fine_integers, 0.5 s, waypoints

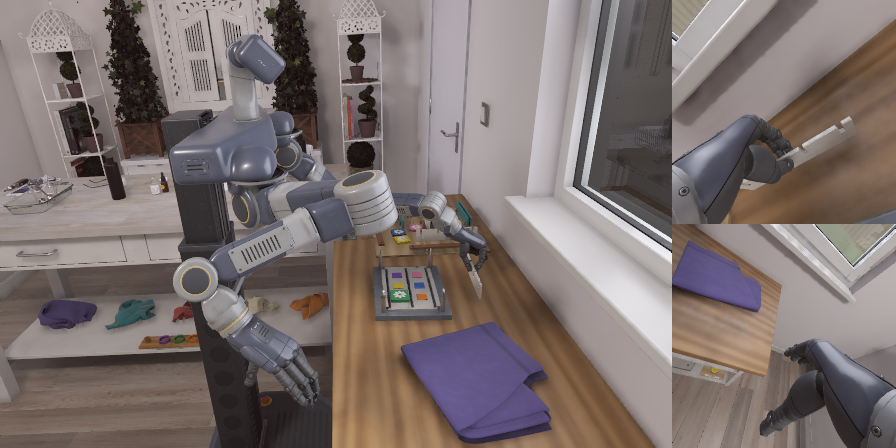R 140 -527 200, 0 0 -100, 96 -27 0, 96, tips 15 -12 123, 21 106 124, 4 106 125, -13 107 122, -28 104 102. L 641 87 64, 6 0 -100, -100 2 -6, 1, tips 15 -39 124, 24 -54 126, 6 -55 125, -10 -42 56, -22 -42 51. Base. Camera 266 -1129 755, -2 92 -40, 100 0 -5
13979,-52671,19968,-24996,-19015,-33,9600,1496,-1205,12306,2111,10566,12424,395,10633,12532,-1254,10669,12162,-2814,10436,10223,64101,8725,6399,-21657,22200,-628,54,1459,-3909,12423,2353,-5416,12554,599,-5510,12529,-988,-4216,5610,-2174,-4154,5099,0,0,0

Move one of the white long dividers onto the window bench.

13985,-52683,19960,-24988,-19017,-34,9600,1492,-1200,12307,2112,10562,12425,393,10631,12533,-1256,10666,12164,-2816,10434,10224,64163,8907,6273,-21644,22191,-637,0,1742,-6035,11563,2130,-4246,12099,536,-4518,12031,-1037,-4168,5669,-2105,-4071,5164,2,-7,-3
